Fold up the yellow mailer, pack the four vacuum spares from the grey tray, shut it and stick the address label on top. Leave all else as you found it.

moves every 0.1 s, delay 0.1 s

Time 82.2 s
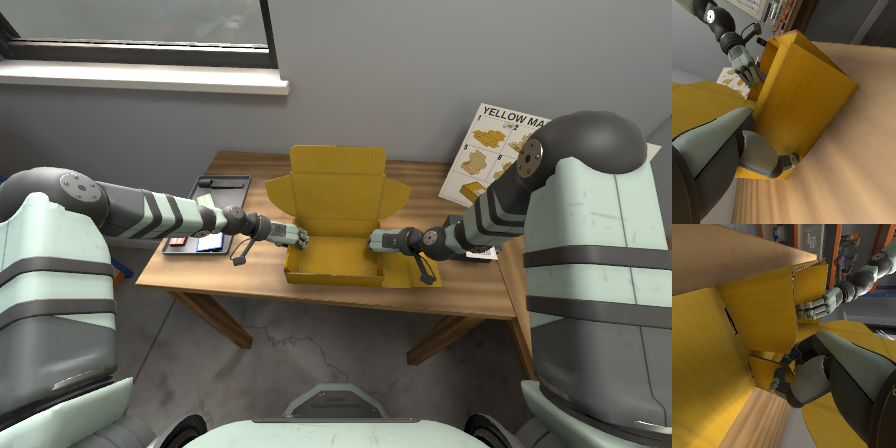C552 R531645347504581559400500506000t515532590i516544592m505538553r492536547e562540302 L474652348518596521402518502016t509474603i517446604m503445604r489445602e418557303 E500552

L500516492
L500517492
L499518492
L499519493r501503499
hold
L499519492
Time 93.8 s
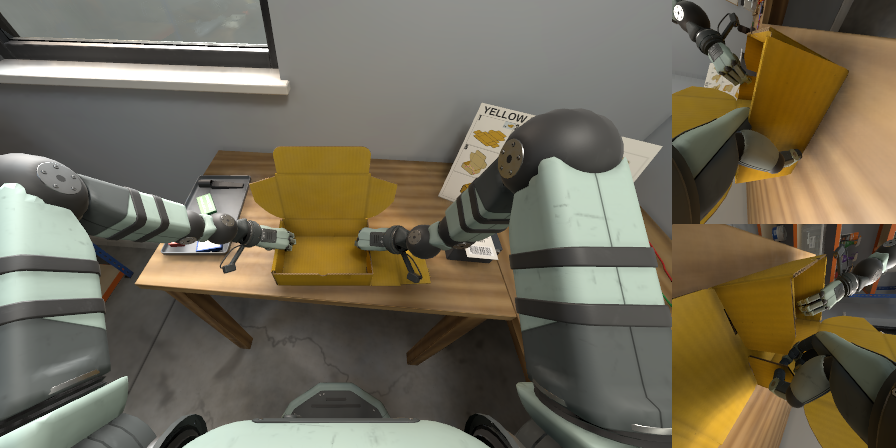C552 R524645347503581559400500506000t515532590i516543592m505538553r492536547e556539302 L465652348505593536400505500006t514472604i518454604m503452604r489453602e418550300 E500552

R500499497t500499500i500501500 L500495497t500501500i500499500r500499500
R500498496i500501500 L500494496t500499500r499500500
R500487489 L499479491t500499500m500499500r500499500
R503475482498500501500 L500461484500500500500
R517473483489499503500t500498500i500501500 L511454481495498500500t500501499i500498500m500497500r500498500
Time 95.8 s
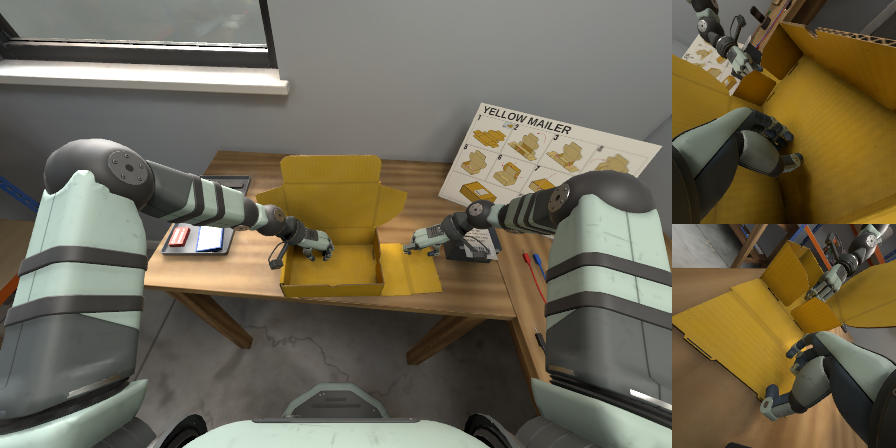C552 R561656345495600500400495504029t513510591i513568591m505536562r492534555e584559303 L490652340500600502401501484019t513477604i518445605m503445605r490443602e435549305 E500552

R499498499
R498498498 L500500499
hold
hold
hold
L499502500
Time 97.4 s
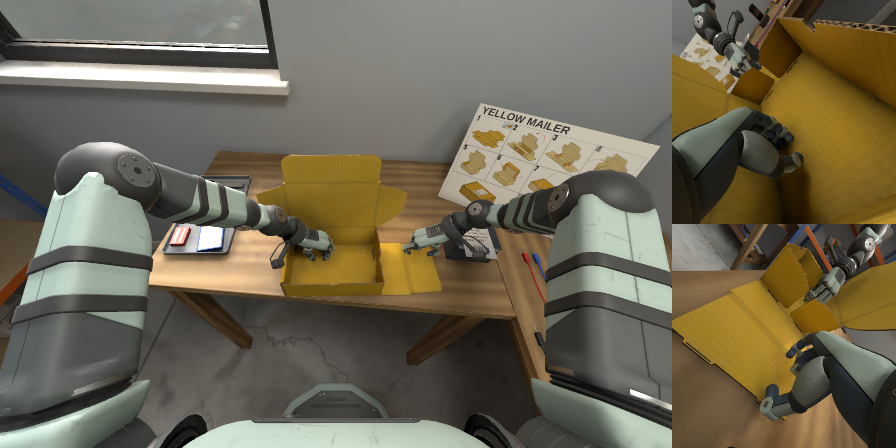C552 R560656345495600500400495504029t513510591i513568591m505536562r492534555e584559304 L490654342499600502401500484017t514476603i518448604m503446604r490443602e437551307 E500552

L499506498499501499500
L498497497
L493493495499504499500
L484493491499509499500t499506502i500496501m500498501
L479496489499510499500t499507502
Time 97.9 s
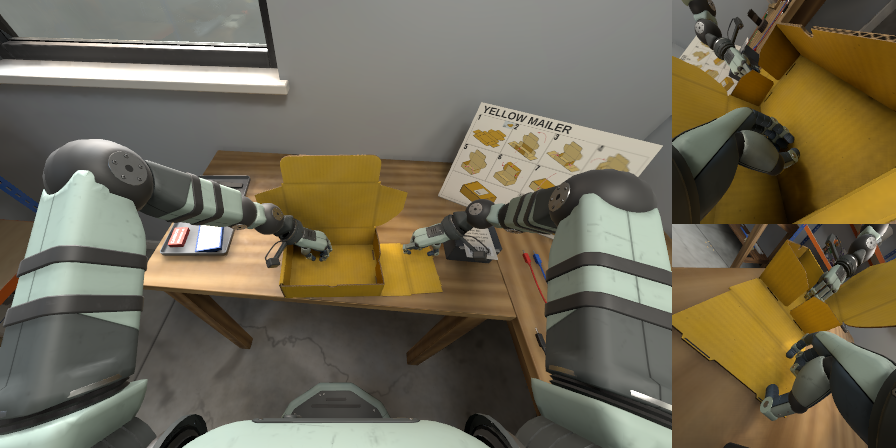C552 R560656344494600500400494504029t513510591i513568591m505536562r492534555e583558302 L486652338500600500400500491010t513470603i518448604m503447604r490443602e434549304 E500552

L483498493m500498501
L491499498
hold
hold
hold
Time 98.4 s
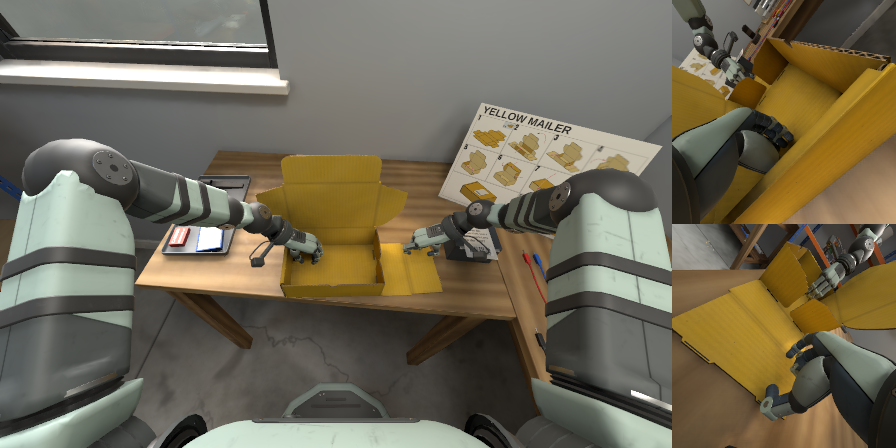C552 R560656344495600500400495504029t513510591i513568591m505536562r492534555e583558303 L482652337501600499400501496019t512476604i518445605m503445605r490443602e432549304 E500552

L497500499
L494501499501500501500
L489501500
L489500499
L503499499
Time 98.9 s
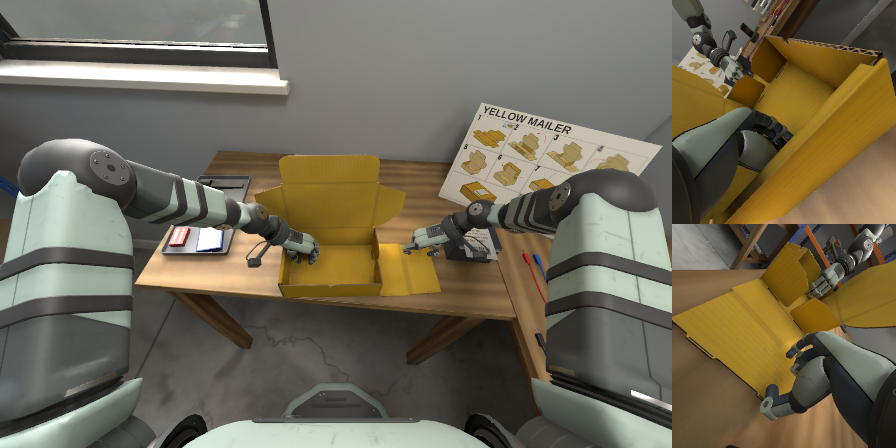C552 R560656344495600500400495504029t513510591i513568591m505536562r492534555e583558303 L479652338500600500400500496019t512477604i518445605m503445605r490443602e431548304 E500552

L521499499
L532500499
L532500499
L520499499
hold
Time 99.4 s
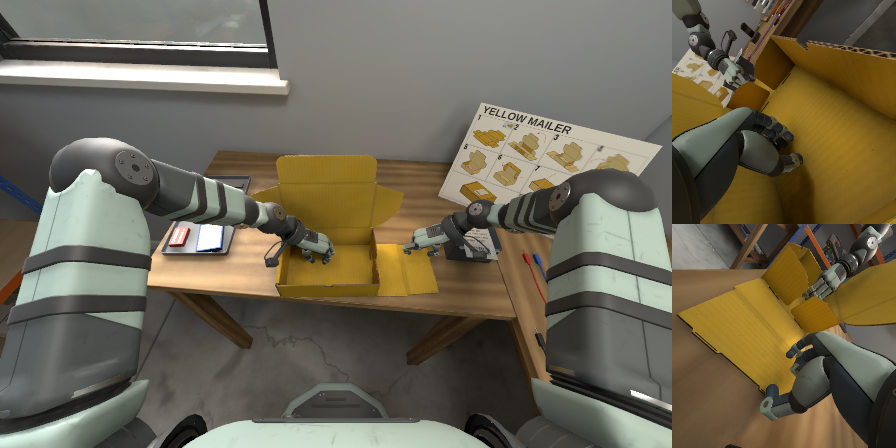C552 R560656344495600500400495504029t513510591i513568591m505536562r492534555e583558303 L491652338500600500400500496019t512477604i518445605m503445605r490443602e437549305 E500552

hold
hold
hold
L500500499
hold
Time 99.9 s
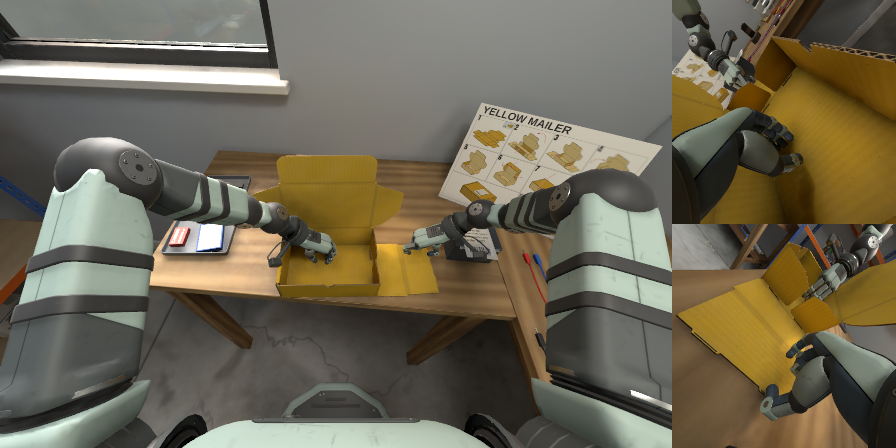C552 R560656344495600500400495504029t513510591i513568591m505536562r492534555e583558303 L491652338500600500400500496019t512477604i518445605m503445605r490443602e438549306 E500552

L500500499
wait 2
L500500499
L500504499
L499507499
L499509499
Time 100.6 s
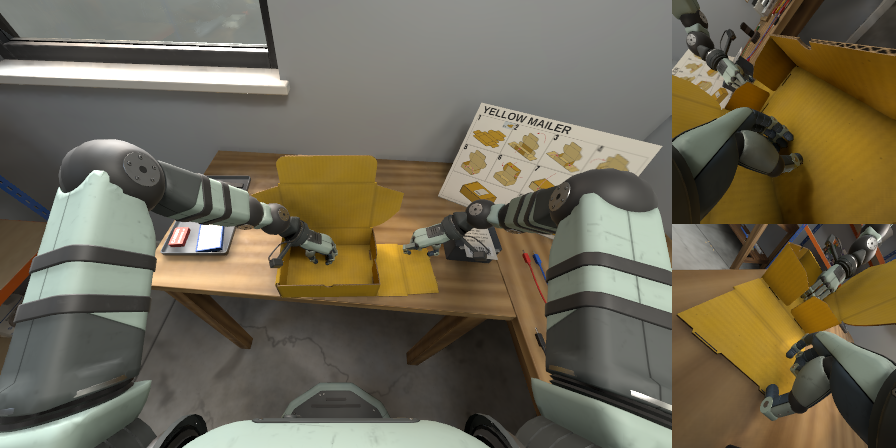C552 R560656344495600500400495504029t513510591i513568591m505536562r492534555e583558303 L492653338500600500400500496019t512477604i518445605m503445605r490443602e438550306 E500552

L499511499
hold
hold
Lt500500501i500499501
L498511498m500499500
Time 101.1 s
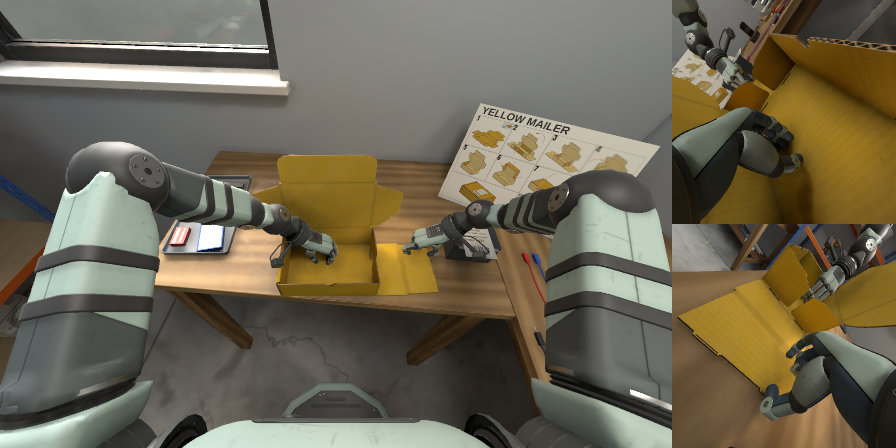C552 R560656345495600500400495504029t513510591i513568591m505536562r492534555e583559304 L492654339500600501400500496020t513478604i518446605m503445605r490443602e439551307 E500552

hold
Li499498501
R500499499 Li499497501
R502496494500499500500
R505495488 Lt500499500
R507499485500499500500 Li500496500
R508503486 L497511499
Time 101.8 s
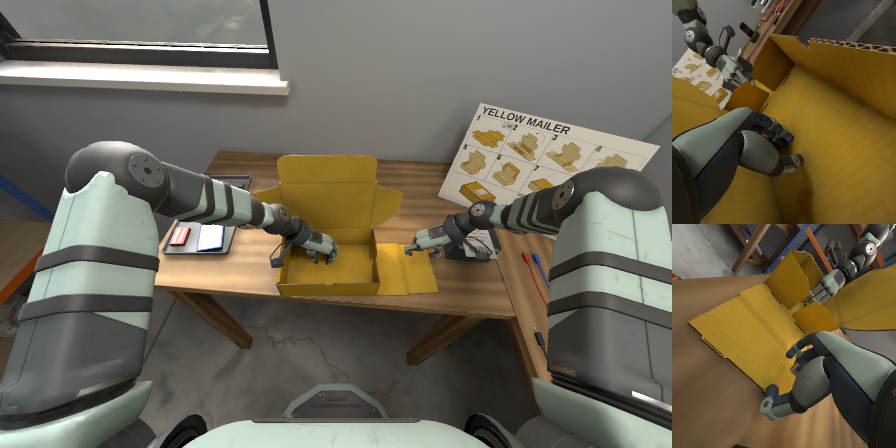C552 R562655343495600500400495503029t513510591i513568591m505536562r492534555e584557303 L492654339500600501400500496020t512478605i517446605m503444605r490443602e439551307 E500552

R506504491 Li500495500
Li500496501
Lt500499501
hold
hold
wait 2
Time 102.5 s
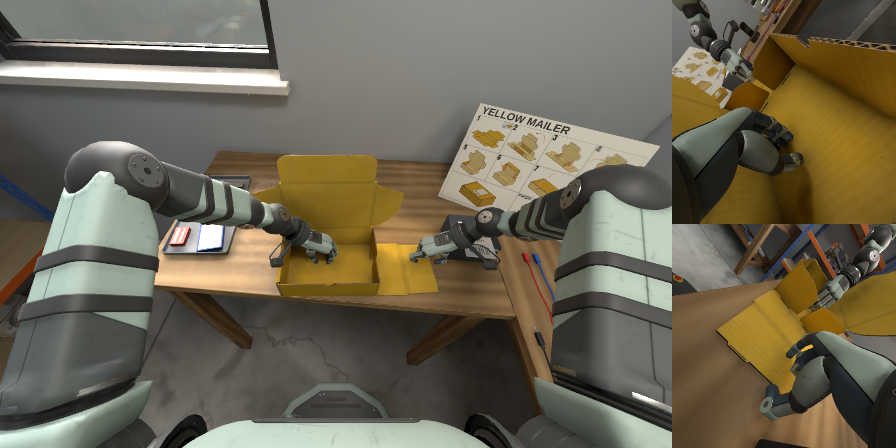C552 R564656339495600500400495503029t513510591i513568591m505536562r492534555e585556303 L492654339499600501400499496020t513476605i517444605m503444605r490443602e439551307 E500552

R500501501 L499511498t499500501
Lt499501500
hold
Li501499500
hold
R500501500
R500503501
R499505501 Li500499501
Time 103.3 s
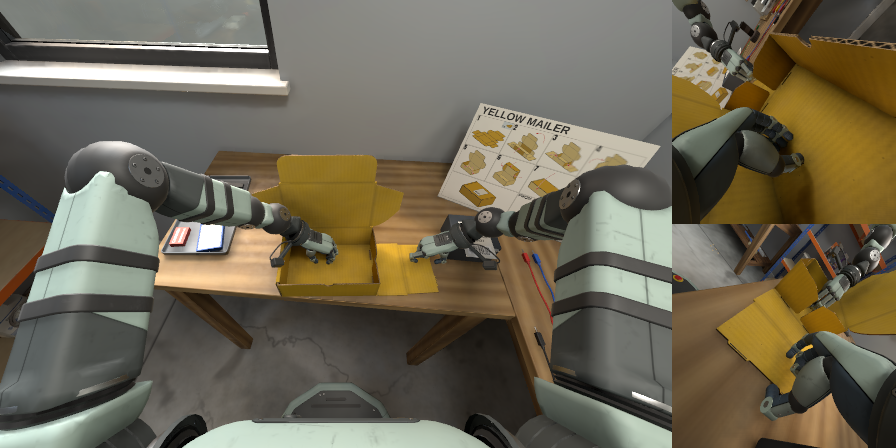C552 R564656339495600500400495503029t513510591i513568591m505536562r492534555e585557303 L492654339499600501400499496021t514477604i518444605m503444605r490443602e439551307 E500552

R499506501 Lt498499501
R499506501
R499500500 Lt498499500
Rt499499500 Lt498499500i500499500
L498511498
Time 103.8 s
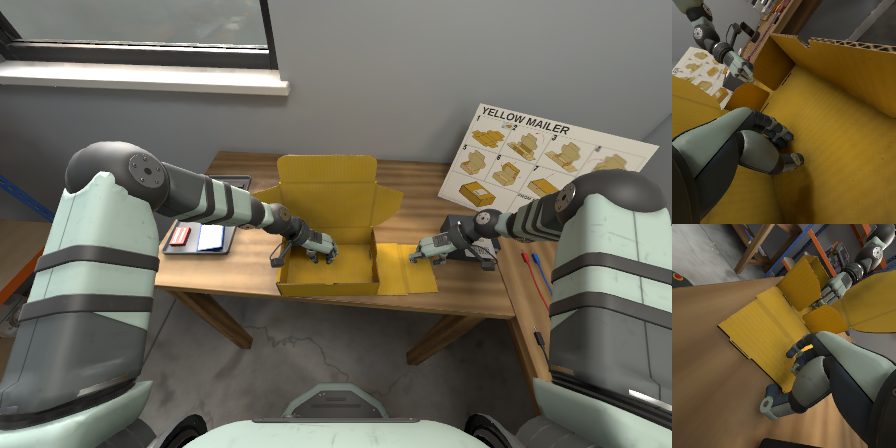C552 R564658339495600500400495503029t513511591i513568591m505536562r492534555e585558303 L492654339500600501400500495021t513477605i518444606m503444605r490443602e439551308 E500552

R500500500
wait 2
R499500500i499501500 Lt498499500
R496500500 Li501500500
R493500500
R492500500 Lt498499499
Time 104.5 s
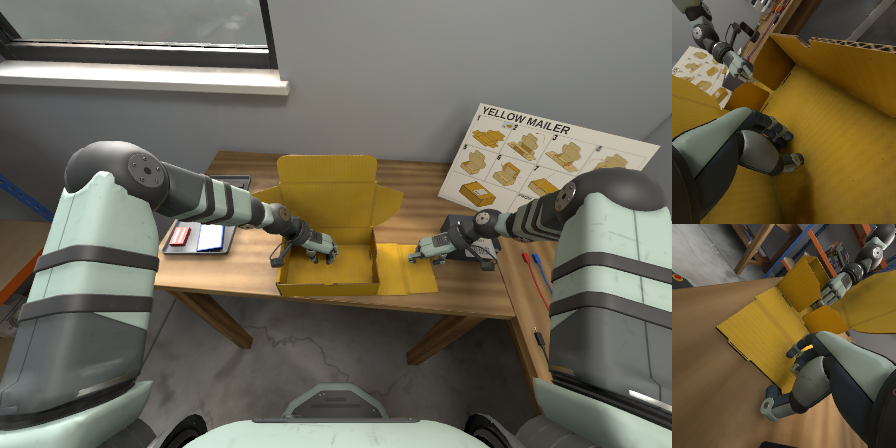C552 R563658339495600500400495503030t513510591i513569591m505536562r492534555e584557303 L492653339499600501400499495021t513477605i518444605m503444605r490443602e439551307 E500552

R493500500
R494500500i500499500 Li500501500
R495500500
R495500500t500501500 Li499500500
Lt497497500
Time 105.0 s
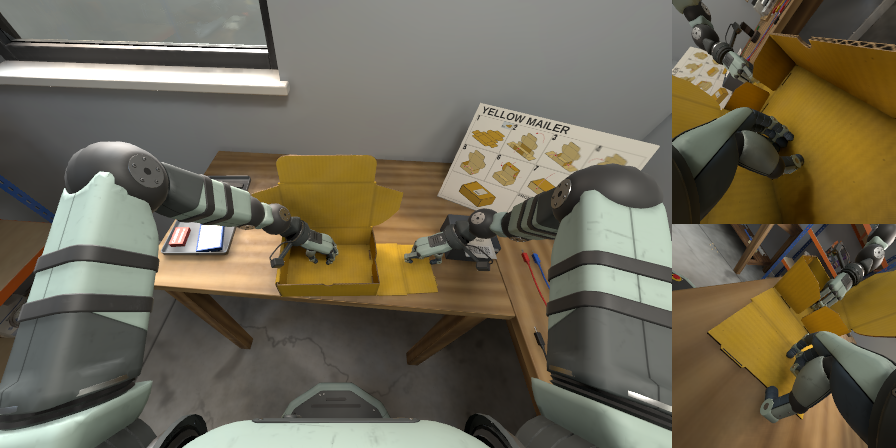C552 R561657339495600500400495503031t513508591i513568591m505536562r492534555e582556304 L492654339500600501400500496022t513479604i518445605m503444605r490443602e438551307 E500552

Rt500502500
Lt498496500
Rt500503499 L497511499
Lt498496500
R496500500t500504499 Li500500501
R495495500
R494488500t500504499 Lt499496500
R491481500 Lt499495500
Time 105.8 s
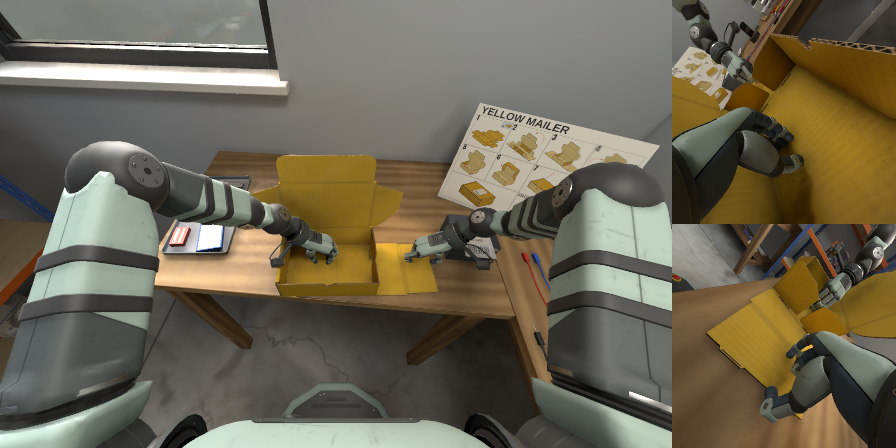C552 R560656339495600500400495503031t513509592i513568591m505536562r492534555e582556304 L492654339499600501400499496021t512478605i517445605m503444605r490443602e438551308 E500552

R488477500t500505498 Li501498500
R482475499 L496511499t499494499
R477474499t500505497
R471477499499499501500t500506497
R470483499
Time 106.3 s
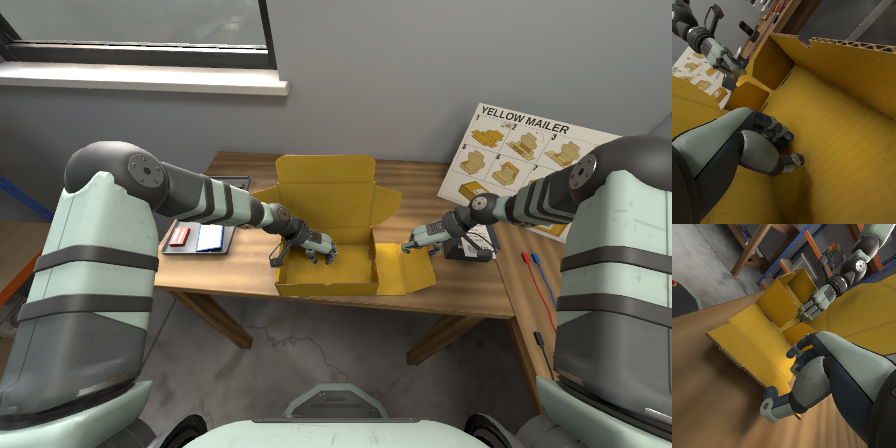C552 R554642339496600500400496503030t513510591i513568591m505536562r492534555e577543301 L491654339499600501400499495021t513477605i518444605m503444605r490443602e438551308 E500552

R478493499 L498510498t498495499
R490501500
L499511498i500501500
Rt500499500
R501504500t499498500
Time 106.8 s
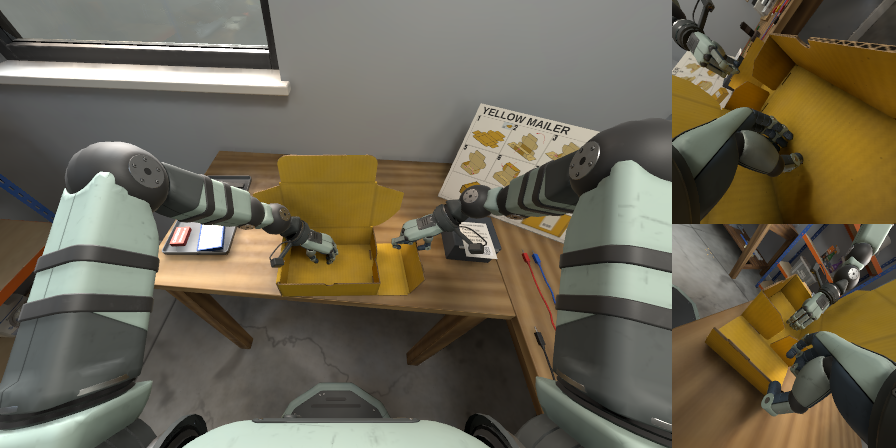C552 R549639339495600500400495503025t513515589i513568591m505536562r492534555e575541300 L492654339500600501400500495021t513477604i518443605m503444605r490443602e439551308 E500552

R510503501500500503500t499497500 Li500501500
R521505501500500506500t499497500
R528512501500500507500t500497500 Li499502500
R527521500500500506500t500497501
R518528500500500505500
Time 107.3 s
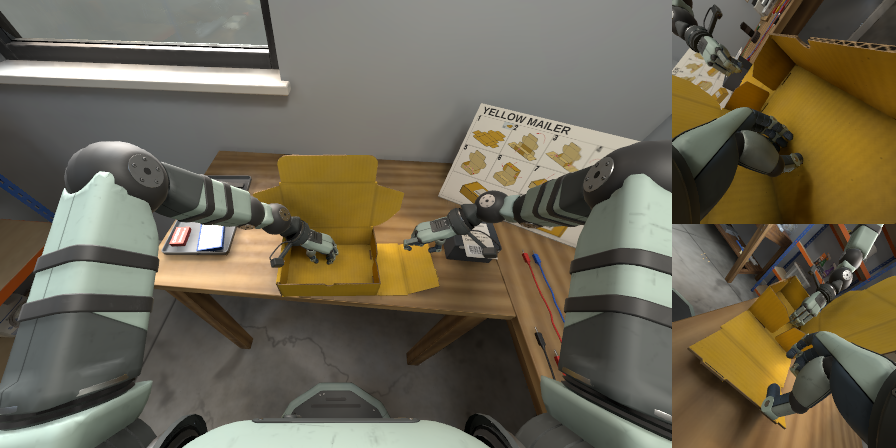C552 R558643339488599500401488503028t512512590i513568591m505536562r492534555e583546300 L492654339500600501400500496021t512477604i518443605m503444605r490443602e439551307 E500552

R507528500500500504500 Li500502500
R491514500500500503500
R478496501500500503500
R473481500
R474473500
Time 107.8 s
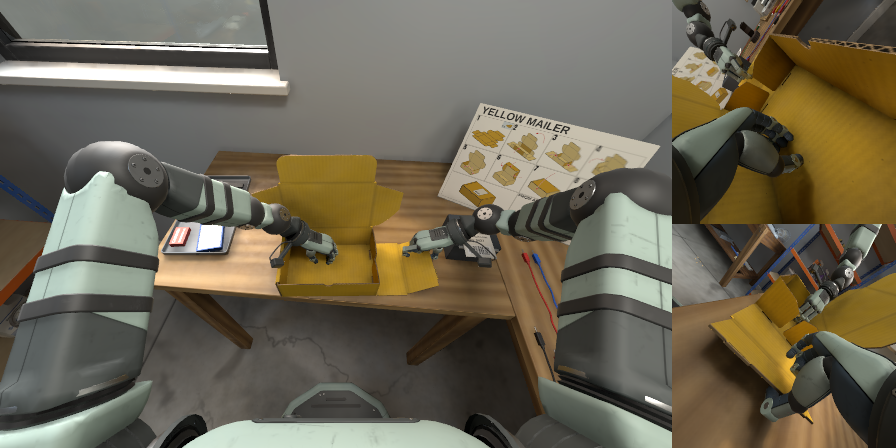C552 R555649339481598500402481503030t512510591i513568591m505536562r492534555e587556301 L492654339500600501400500496021t512478605i517444605m503444605r490443602e439551307 E500552

R473469500500500498500
R470469500500500497500
R466470500500500495500t501501499
R463473500500500494500
R459477500500500492500 Lt499494499
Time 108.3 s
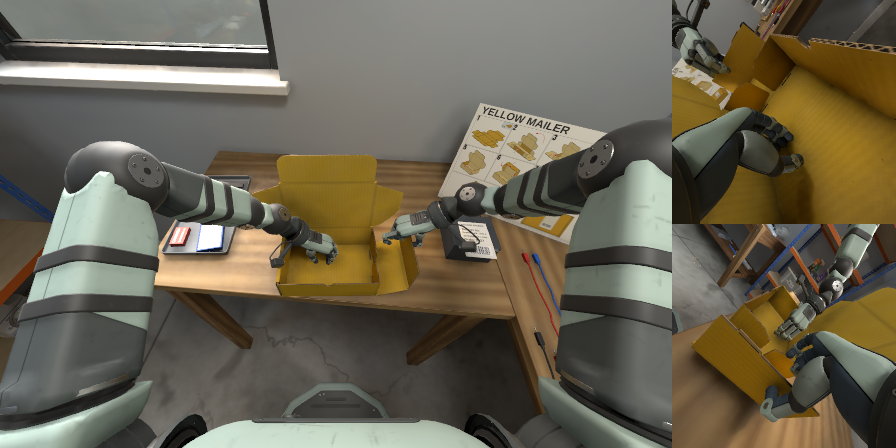C552 R540634339486599500401486503030t513510591i513568591m505536562r492534555e576540299 L492654339500600501400500496021t512478605i517444605m503444605r490443602e439551307 E500552

R457483500499500490500
R455490499499500489500
R456497499500500488500
R460502500500500488500t499500500
R470505501500500490500
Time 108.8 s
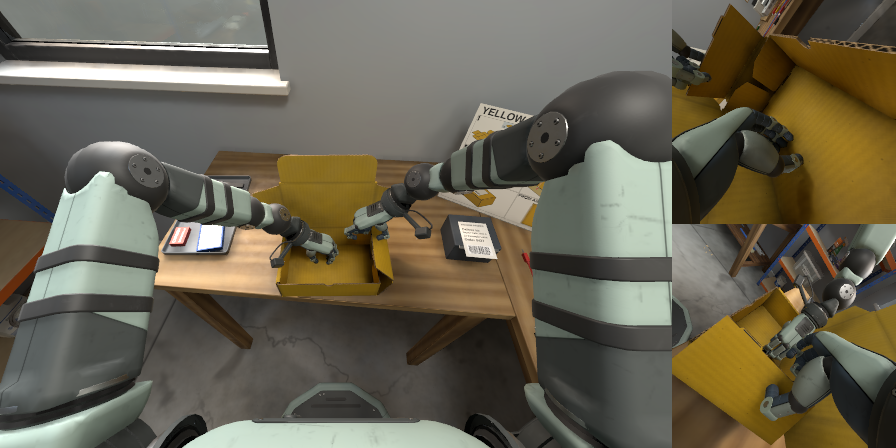C552 R517628339508600500400508503029t513510591i513568591m505536562r492534555e550529296 L492654339500600501400500496021t512477604i517444606m503444605r490443602e439551308 E500552

R498500501500500497500
R527494501500500505500 Lt500494499
R543493501500500508500
R546497500500500507500 Li500504499
R544500500500500505500
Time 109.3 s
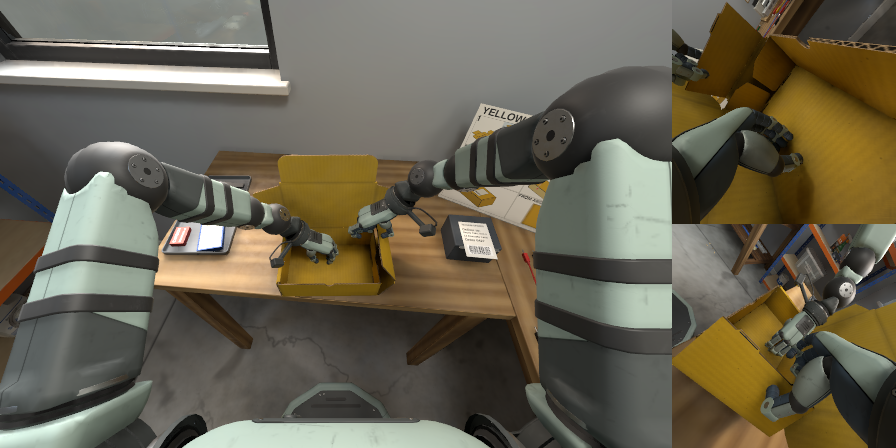C552 R525626339505600500400505503030t513510591i513568591m505536562r492534555e555528295 L492654339500600501400500496020t512477604i518444606m503444605r490443602e439551308 E500552

R541500500500500504500
R533487501
R525476501500499501500 Lt499495500
R513480500
hold
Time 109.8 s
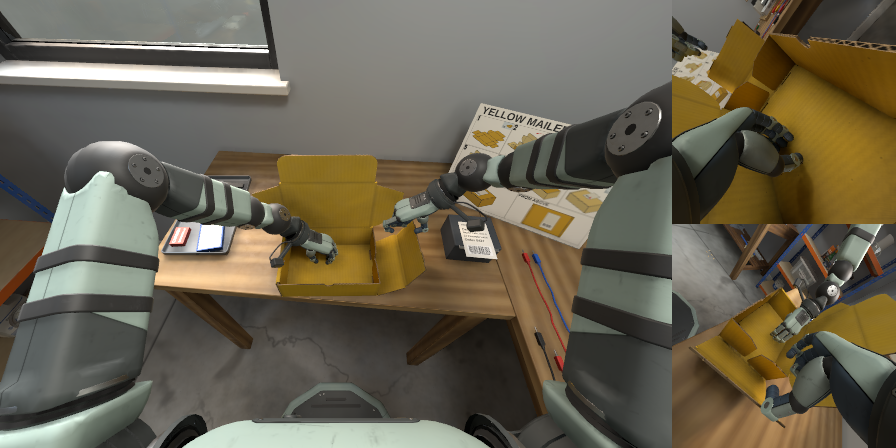C552 R543619339500600500400500502030t512510591i513568591m505536562r492534555e569526292 L492654339499600501400499495018t512476604i518446605m503444605r490443602e439551308 E500552

R500500501 Lt499496500i500499500
Lt500497500
Li500498501
Rt501499503i500503504m500500504r500500501 Lt499498500
Rt503493509i501509511m499503517r500498512
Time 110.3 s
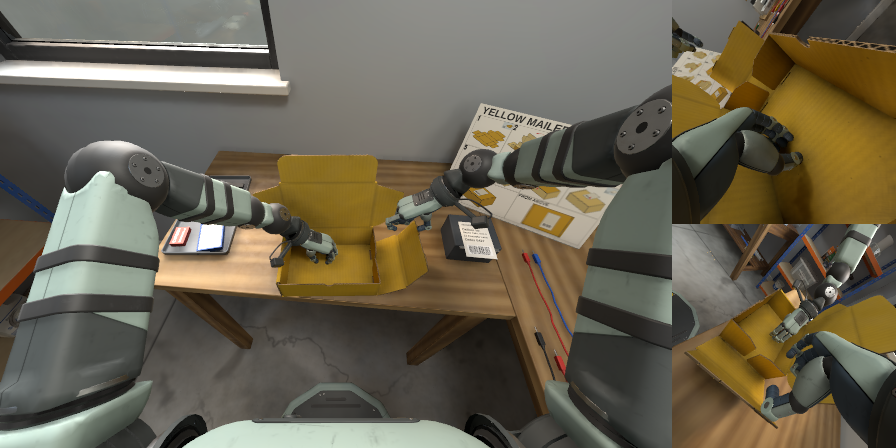C552 R543619339500600500400500502030t513510591i513569592m505536563r492534555e570526292 L492654339499600501400499495018t513475605i518446605m503444605r490443602e439551307 E500552

Rt500487513i502516513m498520536r499510535
R500500500t498482510i503515509m498546538r498536545 Lt499498499i500498500
Rt499486504i504511502m499545526r498552535 Lt499499499
Rt500492500m500535509r499544515 Li500497500
Rt500497499m500518500r500524502 L499511498
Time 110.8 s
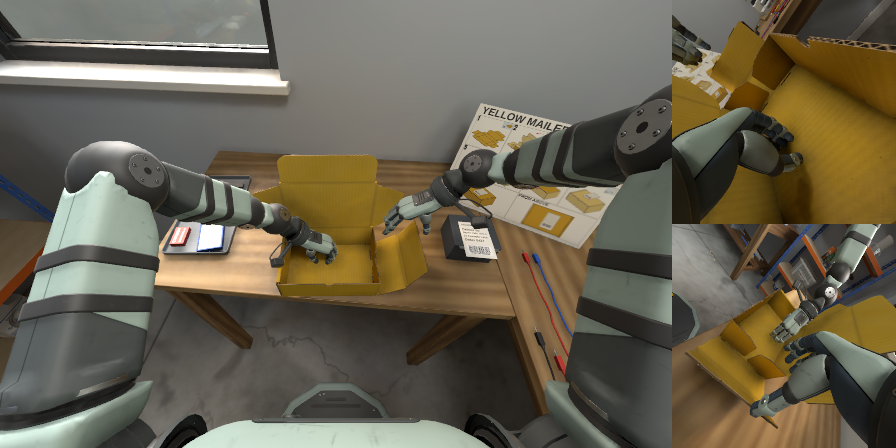C552 R543619339500600500400500502078t513492604i516588604m503578606r490571604e570526292 L492654339499600501400499496019t513476604i517446605m503444605r490443602e439551307 E500552

Rr500513498
Ri501503499
Rm500501500 Li500496501
hold
Lt499499501
hold
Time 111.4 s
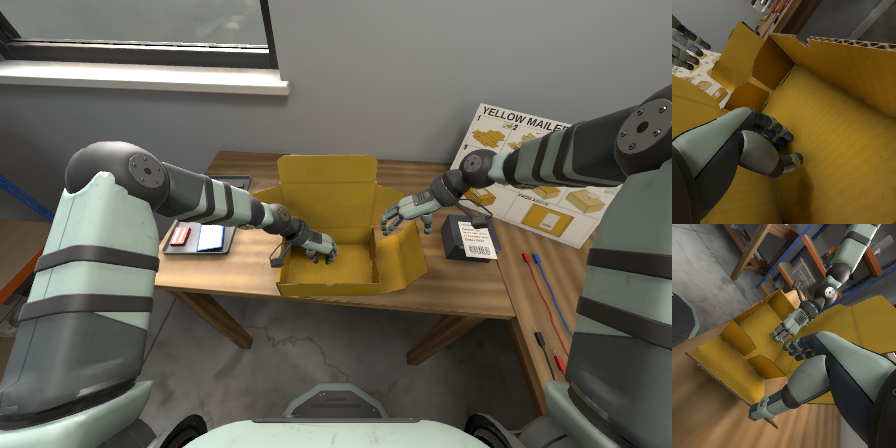C552 R543619339500600500400500502081t512490603i518587605m503590605r489590602e570526292 L492654339500600501400500496019t513476604i517445605m503444605r490443602e439551308 E500552

Li501495501m500501500
R510502500500500504500t500509501i500497500m500496500r500496500 Li501496501
R528506499500500512500t500512501i500493500m500493500r500492500 Lt498500501
R542510497500500518500t500514501i500490500m500490500r500490500 Li500497501
R548512497500500519500t500513500i500492499m500489500r500489500 Lt498502501m500499500
R543516497500500519500t500507500i500492499m500489500r500489500 Li500498501
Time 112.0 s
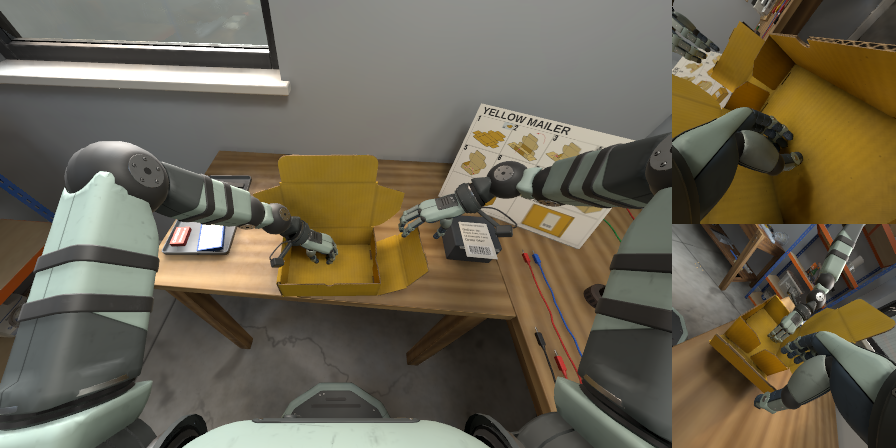C552 R555622338482598500402482502065t512502604i518578606m503582605r490581602e583533292 L492654339500600501400500496019t513476605i518443605m503445605r490443602e439551307 E500552

R531522497500500518500t500507500i500495500m500489500r500489500
R514528498501500514500i500494500m500495500r500495500 L497511498
R495534499501500510500i500494500m500495500r500495500 L497511498i500498501
R477525500500500508500t500504500i500497500m500501500r500499500
R466506500500501507500t500499500m500498500
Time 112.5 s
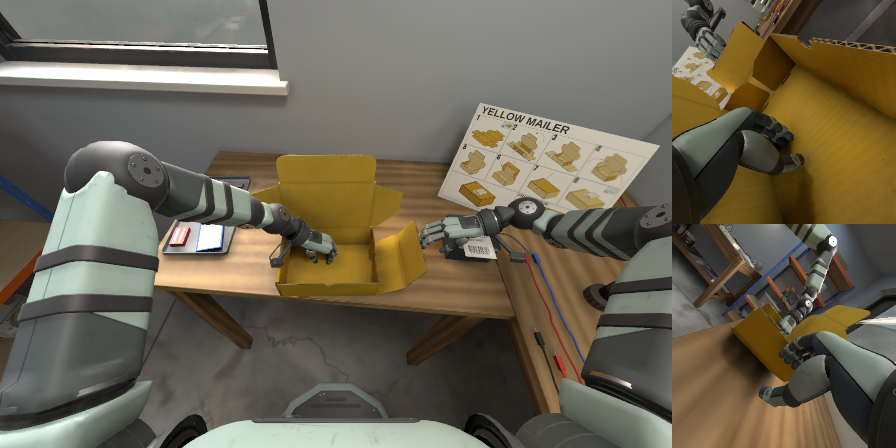C552 R560636337455589501411455502046t512511604i517568605m503570605r490569602e602561292 L492653339499600501400499496021t513478605i518444606m503444605r490443602e438551307 E500552

R460490500500500505500t500496500i500503500m500502500r500503500 Li500498500
R457486499500500503500 L497511498t498499499
R456489499i500503500m500503500
R456494500500500499500t500497500i500503500m500504500r500503500 Li500499500
R456501500500500496500m500504500
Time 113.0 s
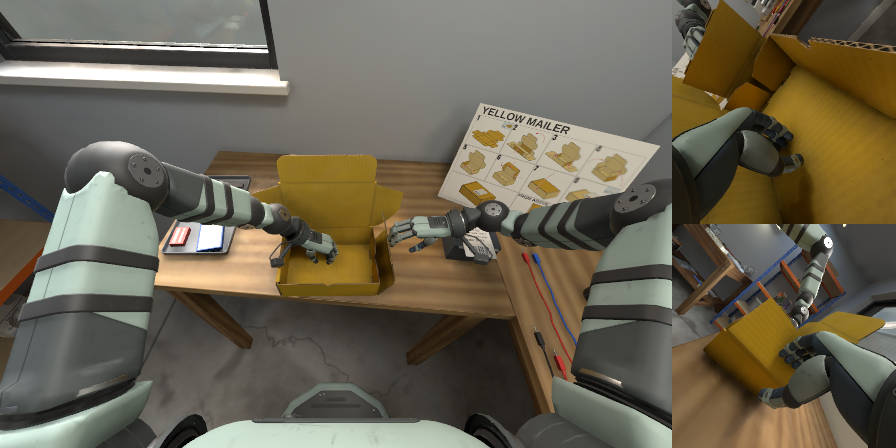C552 R541631337451587501413451502051t512507604i518571605m503572605r490572602e596555296 L492654339500600501400500496021t512478604i518444605m503444605r490443602e439551307 E500552

R456509500500500492500i500503500m500502500
R461515501500500488500t501500500i500501500m500499500r500499500
R471519502501501485500r500499500 Lt499498500
R483519503504502484500t500503500i500496500m500497500r500496500 L497511498
R494516502506502487500t500505500i500497500m500499500
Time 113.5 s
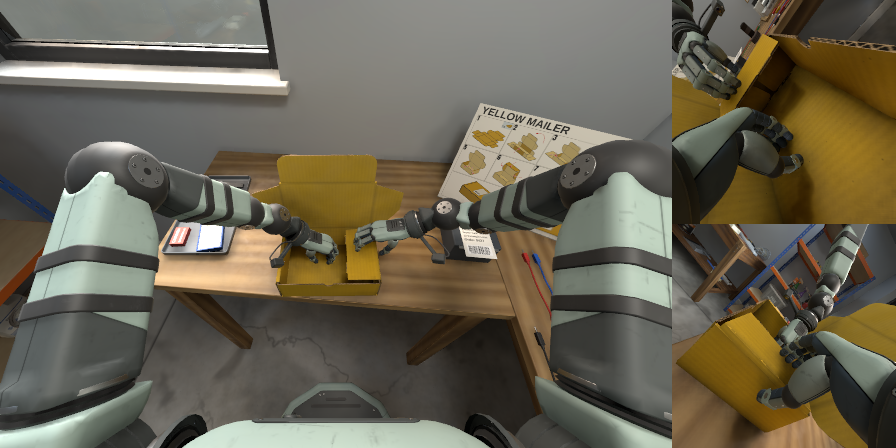C552 R523638337468595502405468502054t513506604i518574605m503573605r490573602e578548302 L492654339500600501400500496021t512478604i518444605m503444605r490443602e439551307 E500552

R500513501507502490500t500509500i500495500m500498500r500495500e487493500 Lt499498500
R503511501508502493500i500497500e493496500 Li500501500
R503509502508502495500t500507500i500495500m500497500r500495500
R502509502509502495500i500494500m500497500r500496500
R501510502509502494500t500504500i500494500m500496500r500496500
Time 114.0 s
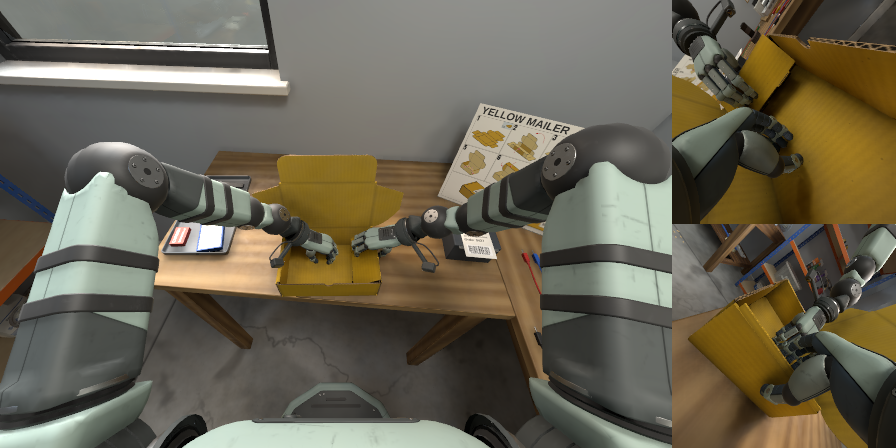C552 R524644338483597516402482502043t513514604i518569605m503570605r490567602e570543303 L492654339500600501400500496021t512477604i518443605m503444605r490443602e439551308 E500552

R501510503509501494500t500504500i500495500m500497500r500497500
R502509503509501494500t500505499i500496500m500497500r500497500 Li500502500
R502509503510501493500t500507499i500495500m500497500r500497500
R502509503510501493500t500507499m500496500r500497500
R502510504510501492500i500495500r500497500
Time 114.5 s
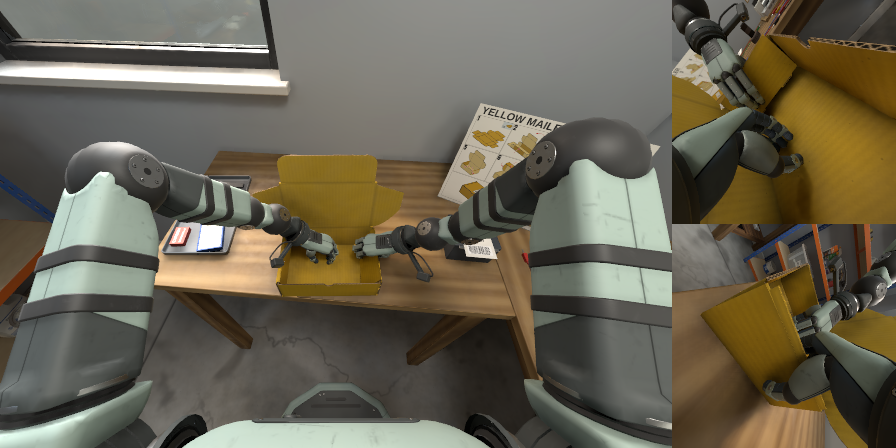C552 R525649340495593535400494502031t513520604i518564605m503564605r490561602e564542303 L492654339500600501400500496021t512477604i518443605m503444605r490443602e439551308 E500552

R502508503508500494500t500506499i500494499m500496500r500497500 Lt499497500
R502504502504500499500t500507499i499492499m500496500r500497500 Li500503500
R503502501501501503500t500508499i499491499 Lt499497501
R503502502500501505500t501509498i499491498m500496499r500497500
R503502502500500505500t501510498i500490498m500495499 Li500504500
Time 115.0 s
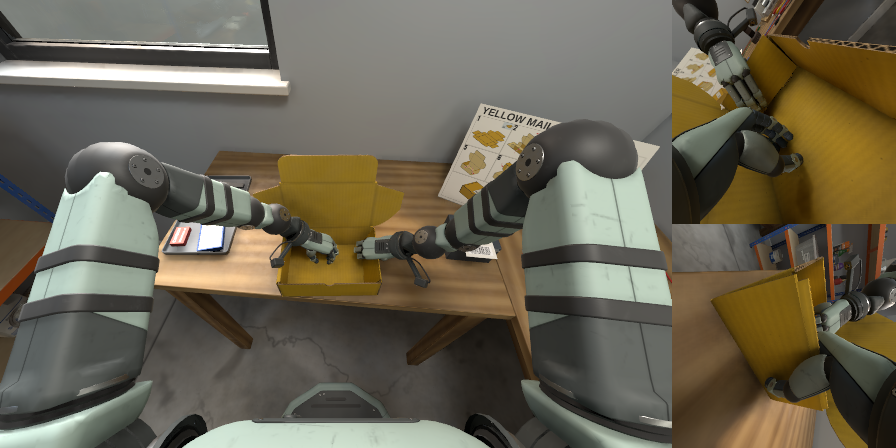C552 R526650341497591542400496502026t512523604i517562605m503562605r490559602e564543304 L492654339500600501400500496020t512477605i518443606m503444605r490443602e439551308 E500552

R503501502500500505500t502511497i500489498m500494499r500497499
R503501502500500505500t502512497i500489498r500496499 Lt499499500
R504501502500500505500t502513497i499488498 Lt499500500i500501500
R503501502500500504500t502514496i499488497m500494498 Li501500500
Rt502515496i499487497m500493498r500496499
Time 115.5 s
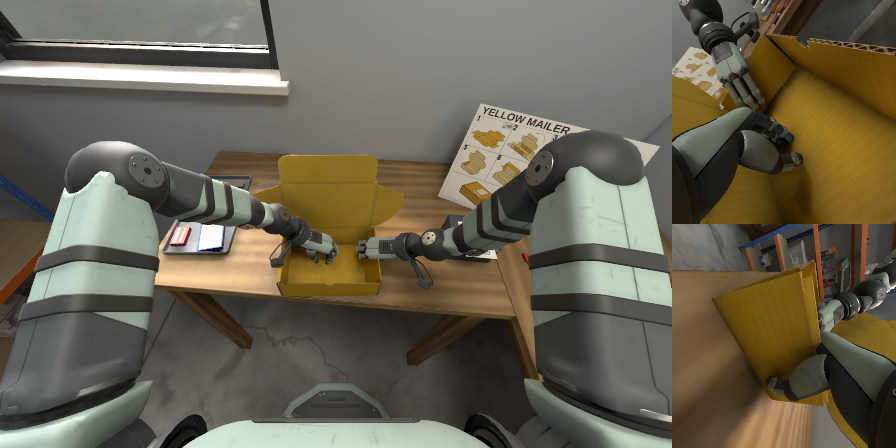C552 R526650341489590542401487502022t512526603i518560605m503560605r489558602e569547305 L492654339500600501400500496018t512476605i518447606m503444605r490443602e439551308 E500552

Lt499500500i500499500
Rt503516495i499486497m500492498r500495499 Lt499500500
Rt503517494i499486496 Li500498500
Rt503519493i500485496m500492497r501495499 Lt500501500
Rt503520492m500492497r501495499 Li500498500
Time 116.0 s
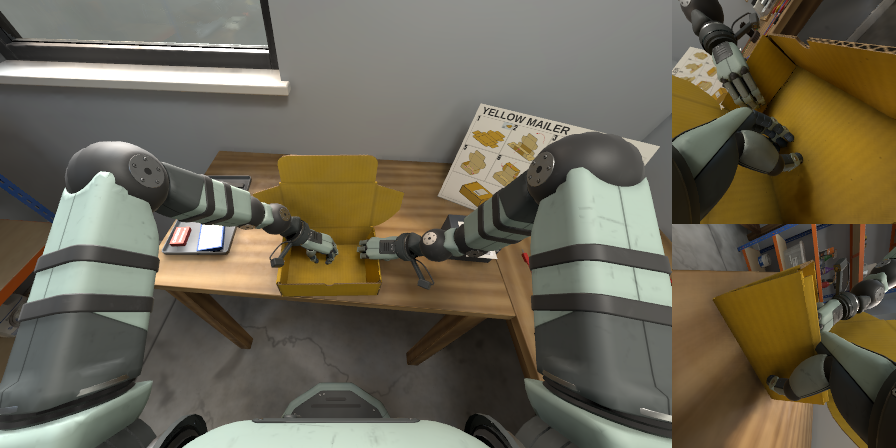C552 R527651341490590542401488502018t512527603i517557605m503558605r489557602e570547305 L492654339500600501400500496018t512476604i518446605m503444605r490443602e439551308 E500552

Rt503521492i500485495 Li500498500
R501501501498500502500 Li500497500
R501504499491499503500r500495498
R502506497486498504500t503519493i499487496
R501509495483497504500t504517494i499489497 Lt500502500
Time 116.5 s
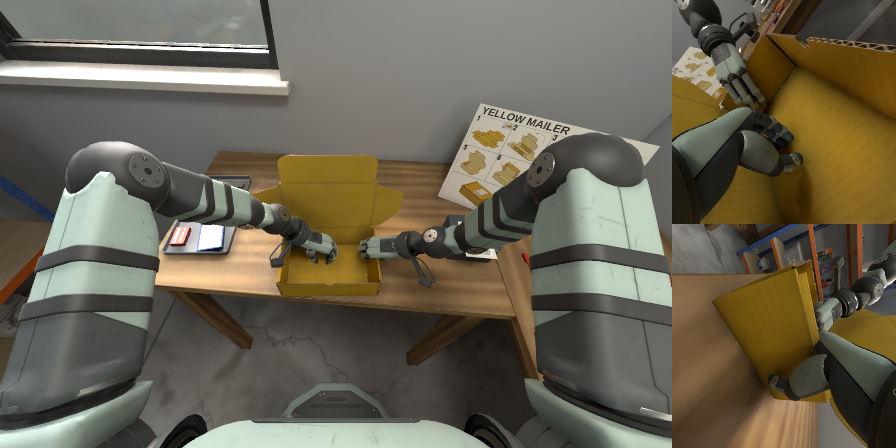C552 R527651341488593536401486503014t511529603i518555604m503556604r490555602e570547305 L492654339499600501400499496019t513476604i518445605m503444605r490443602e439551308 E500552

R501511493484497504500t505515494m501495498 L499511498t500502501i499497501
R501513493490498502500t507515495i499492498m501497499
R501514494t506516495r500499500
R501515494t506516495
R501516494 Li500497501
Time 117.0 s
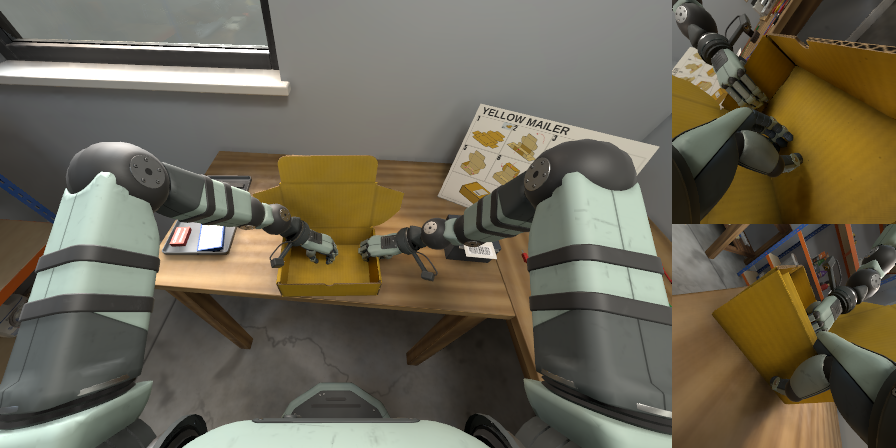C552 R527652340485597521401484503012t508528603i517551604m504553603r490554601e571549306 L492654339500600501400500496019t512476604i517445605m503444605r490443602e439551308 E500552

R501516495r500499500 Lt501503501
R501516495
R502517495t507516495
Li501496501
R502517495i500496498r500499500
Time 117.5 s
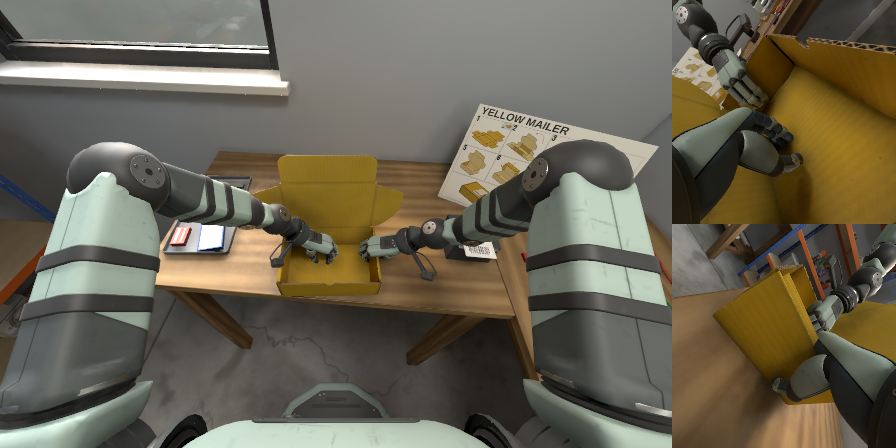C552 R527653340485597520401484503011t507528603i517550604m504552603r490553601e570550306 L492654340500600501400500496019t512476604i517445605m503444605r490443602e439551308 E500552

hold
Lt501503501
Rr500499500
R502517495 Li500495501
hold
R502515495t508522491i500493497m500498499r500498500 Lt501504501
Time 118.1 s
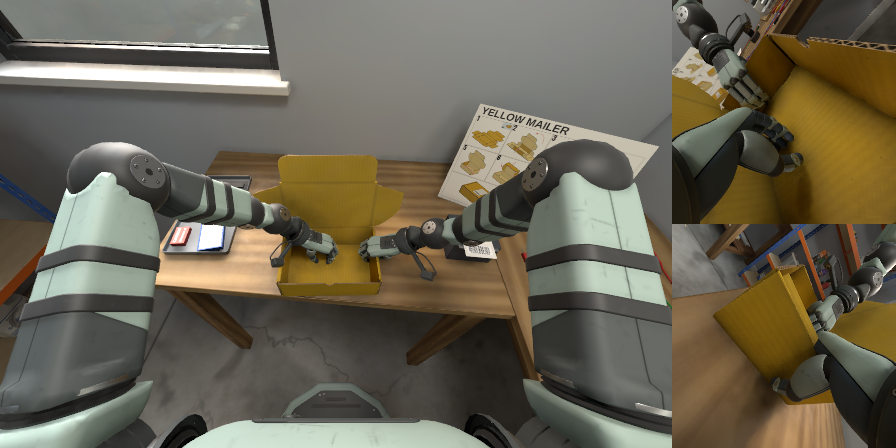C552 R527653340486597520401485503011t507528603i517550603m504552603r490552601e570550306 L492654340500600501400500496019t513476604i518445605m503444605r490443602e439551308 E500552

R503511494499498503500t509525489i500491497m500497499
R503506494t509528488i500489496m500495499r500497499
R504502493500498504500
R504499493r500497499 Lt500504502i500495501
R504499493500498505500
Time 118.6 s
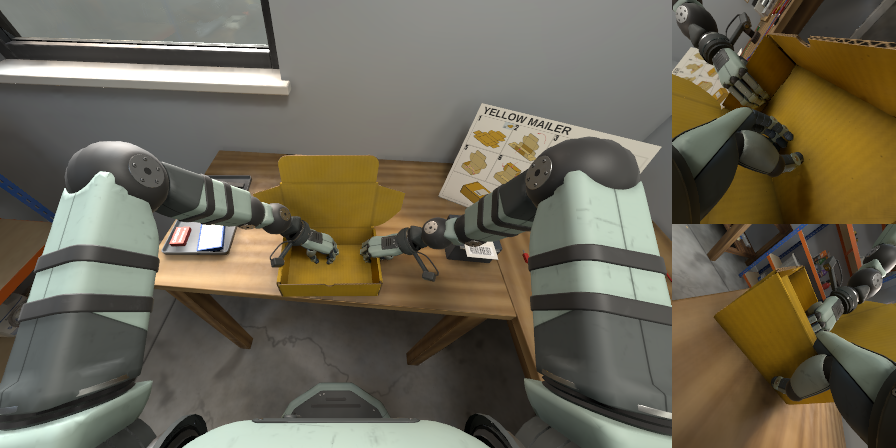C552 R528652338486597519401485503007t507529603i517548603m504549603r489550601e571549305 L493653339500600501400500496020t514476604i518444605m503444605r490443602e440551307 E500552

R502500495 L498511497t499505502
Rt509529486i499487495m500494498 L498510498
Lt498506501i500499500
Rt508529486 L498511498
Lt498507500i500501500
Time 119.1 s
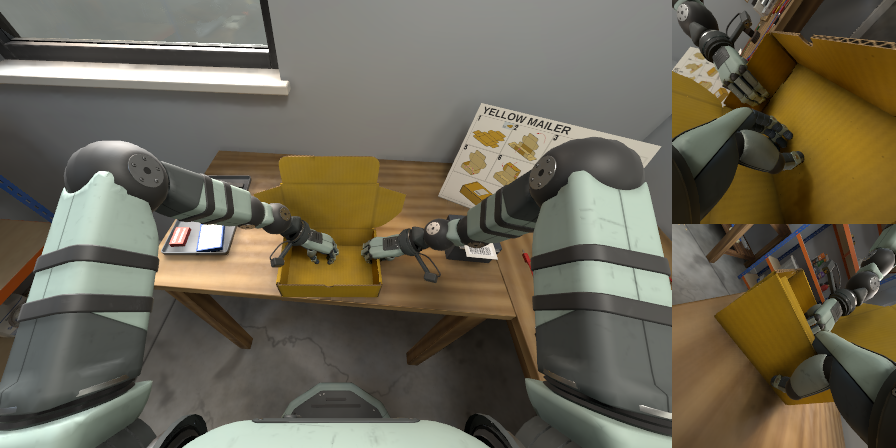C552 R528652337484597519401483503005t507530603i516546603m504548603r489550601e571548304 L492653339500600501400500496020t515476605i518442606m503444605r490443602e439551307 E500552

hold
Lt497507501i500502500
Lt497506501
hold
R501502498t507525489i501491496m500496498r500499500 Li499501500
R500505499t507521492i501493497m500498499 L497512498t496505501i499502500
R499508499t506519493i500494498r500500501
R499511500t506518494i500496499m500499500 Li500502500
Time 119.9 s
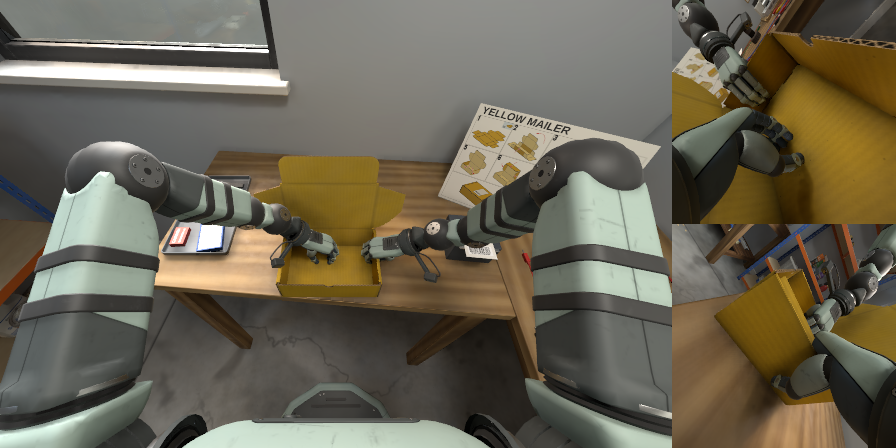C552 R527652338483597519402483502005t507529603i518546603m504548603r489549601e571549305 L493654339500600501400500496021t514477604i517443606m503444605r490443602e439551307 E500552

R499513501t505517494r500499500 L496512499
R499515501t507517495i500497499
R500516500t507516495m499500500 Li501502499
R500517500i499498499 L496513499
Rm500501500 Lt498504500
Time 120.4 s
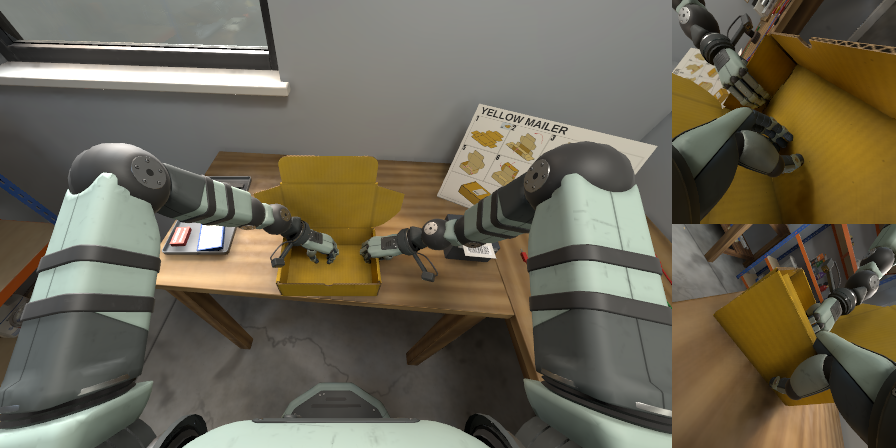C551 R527652340483597520402482502007t508527604i518546604m504547603r489549601e571550307 L492654340500600501400500496021t513478605i517444606m503444605r490443602e439552309 E500552

R500517500t506516495 Lt499504501i500499500
R501517500
R501517500
R501517500 Li500498501
hold
R501518500 Lt500506501
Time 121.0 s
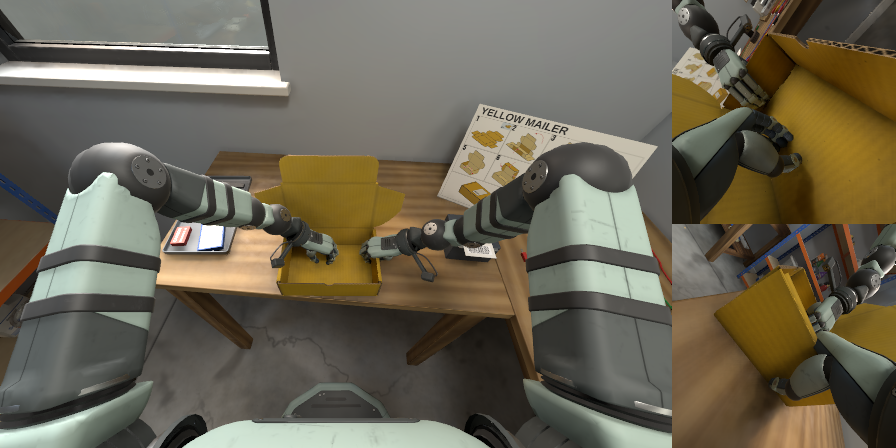C551 R527653340483597520402483503008t508526604i517545603m504548603r489549601e571551307 L492654340500600501400500496019t511476604i518446605m503444605r490443602e439552309 E500552

Lt501506501
hold
Lt501505502i500497501
L497513501499500500500
Rt506515496i501500500 Lt502505502i500496501
Ri500501500
Rt506514497
Rm500501501 L498513500t501506501
Rt505514497 Lt501507501
Rt505514497i500501501 Lt502507501
hold
R500502503500500500500 Li500496501
hold
